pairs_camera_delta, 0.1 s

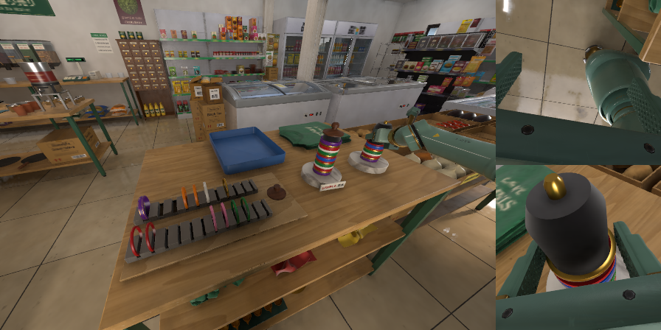R 543 -114 684, 22 -13 97, 97 14 -20, 70. L -456 122 159, 0 83 55, 94 -19 28, 110. Base. Head -20 34. Camera 420, 0 -83 -56

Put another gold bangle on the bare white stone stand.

R: position x=+0 y=+6 z=+3 rotation rx=-0.2 ry=+0.0 rz=+0.1 grip=+17 | L: position x=+0 y=+0 z=+0 | base forward=+0 left=+0 turn_left=+0.0
